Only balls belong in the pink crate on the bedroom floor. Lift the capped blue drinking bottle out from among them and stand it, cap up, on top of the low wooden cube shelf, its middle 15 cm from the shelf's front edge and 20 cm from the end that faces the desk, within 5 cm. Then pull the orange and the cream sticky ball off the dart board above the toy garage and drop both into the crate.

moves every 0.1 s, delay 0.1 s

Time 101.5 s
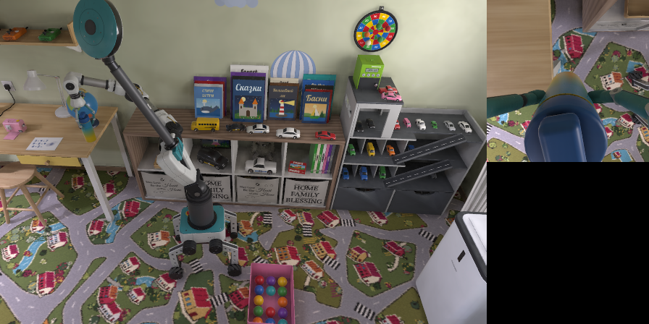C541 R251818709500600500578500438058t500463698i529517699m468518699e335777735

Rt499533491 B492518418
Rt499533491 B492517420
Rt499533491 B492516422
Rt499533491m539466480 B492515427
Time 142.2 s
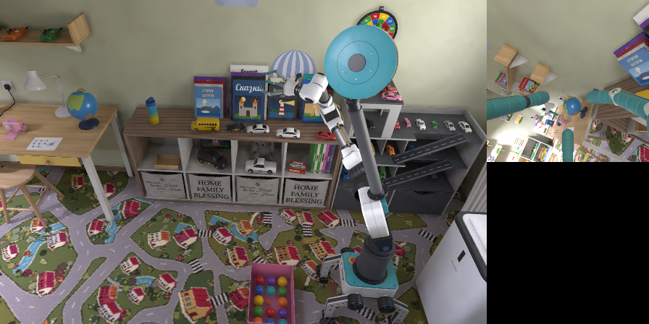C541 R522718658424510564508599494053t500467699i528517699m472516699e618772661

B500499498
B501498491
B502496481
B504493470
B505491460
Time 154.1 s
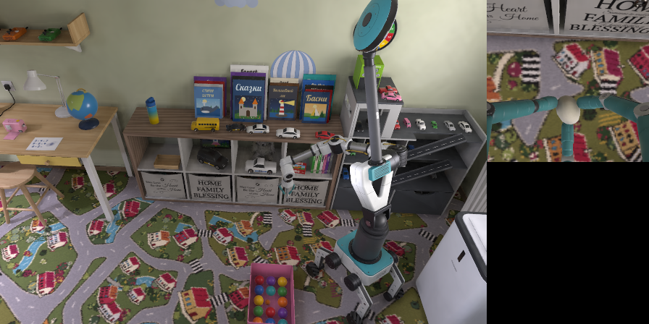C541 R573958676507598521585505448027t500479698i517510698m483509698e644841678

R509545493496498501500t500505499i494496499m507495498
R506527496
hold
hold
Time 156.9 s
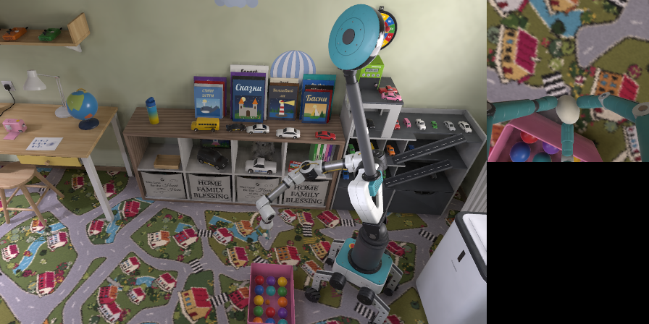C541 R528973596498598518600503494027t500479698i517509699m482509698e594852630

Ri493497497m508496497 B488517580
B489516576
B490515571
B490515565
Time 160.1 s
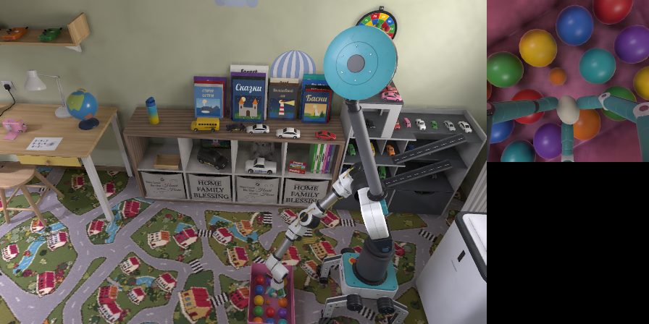C541 R544999521494600504590504543026t500480698i516509698m483510698e588881561

hold
Rt500503499i497499499m503497499
Rt500501500i499500500m499500500
Rt500499500i500501500m499500500
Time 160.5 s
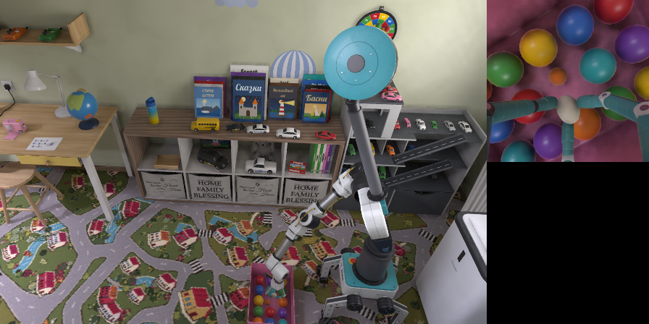C541 R544999521493600504590504543027t500479698i517509698m483510698e588881561

Ri501501500m498501500
Rt500498500i502501500m498501500
Rt500497500i502501500m498501500
Rt500490501i509505501m492505501
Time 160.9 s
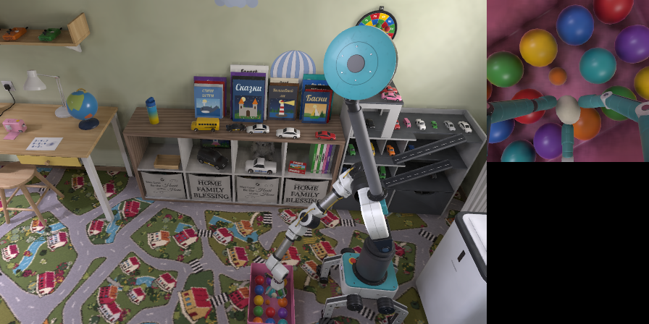C541 R544999521493600504590504543032t500477698i519511698m480511698e588881561

Rt500488501i511507501m489506501
Ri510506501
Rm495503500
Rt500498500
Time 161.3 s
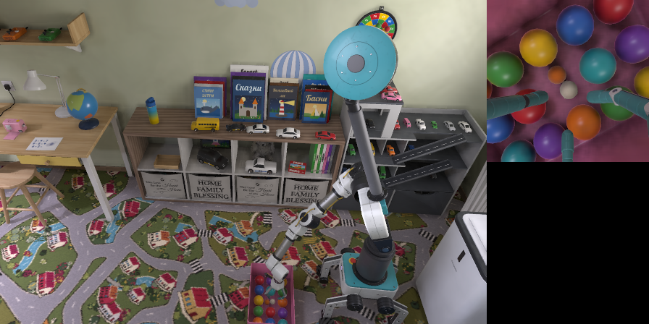C541 R544999521493600504590504543056t500465699i530517699m470517699e588881561

Ri501501500
R501490499
R501474499t500499501
R501455499
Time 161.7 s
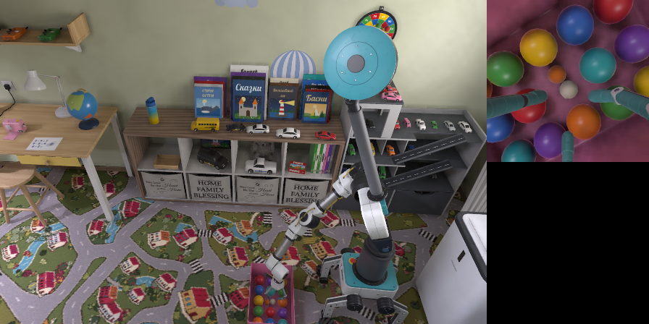C541 R544999521493600504590504543059t500464699i531518699m469518699e588881561

R502439501
R504428500
R505422500
R504422499e468451535
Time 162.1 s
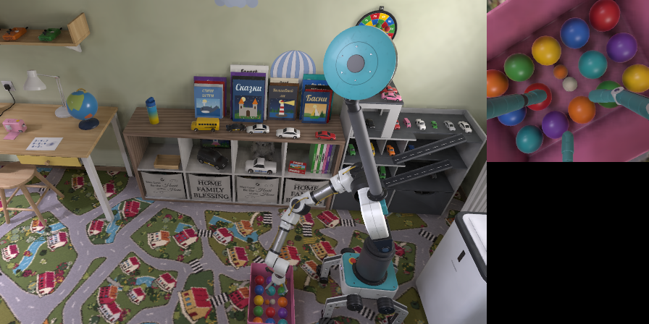C541 R544999521492600504590505543060t500463700i531518699m469518699e576870577

R504425499
R503431499
R504438499
R503451499
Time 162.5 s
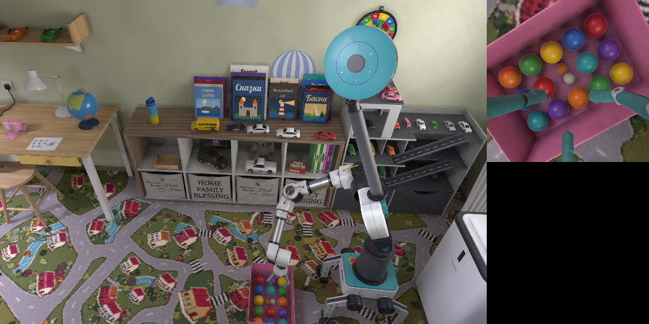C541 R545979520492600504590505543060t500463700i531518699m469518699e567855587

R502469499
hold
hold
R500497499
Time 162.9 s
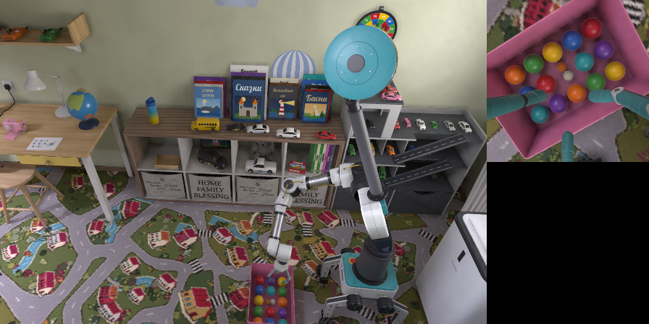C541 R546969520493600504590504543060t500463700i531518699m469518699e564848591

hold
hold
hold
hold
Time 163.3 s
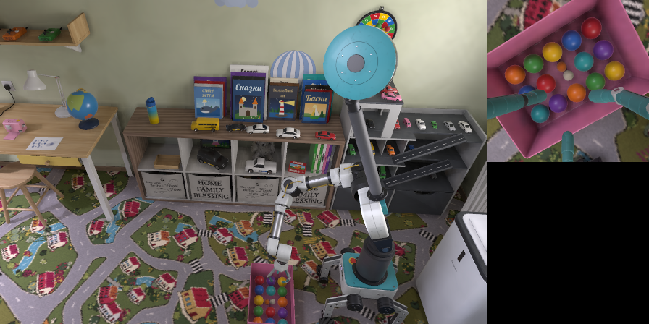C541 R545969520493600504590504543060t500463700i531518699m469518699e563848591

R500499499
hold
hold
hold
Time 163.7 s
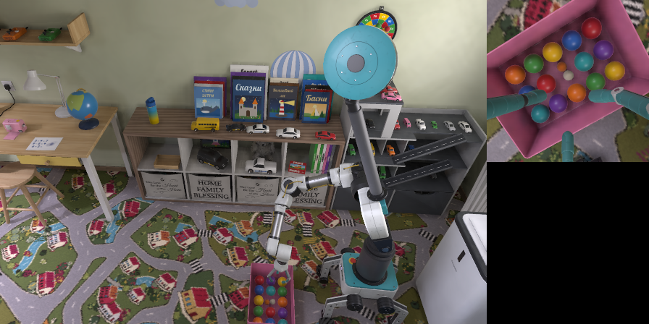C541 R545969520493600504590504543060t500463700i531518699m469518699e563848591

done
